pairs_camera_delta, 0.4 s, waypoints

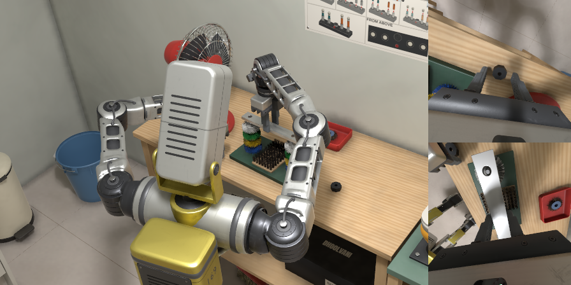R 172 -54 1807, 12 78 62, 69 -51 51, 31. L -3 33 1935, 11 77 62, -85 -25 46, 52. Base. Camera 1247, -11 -78 -62

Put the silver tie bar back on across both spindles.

R: position x=+2 y=+16 z=+12 rotation rx=+0.1 ry=+0.0 rz=+0.1 grip=-31 | L: position x=+1 y=+8 z=+7 | base forward=+0 left=+0 turn_left=+0.0
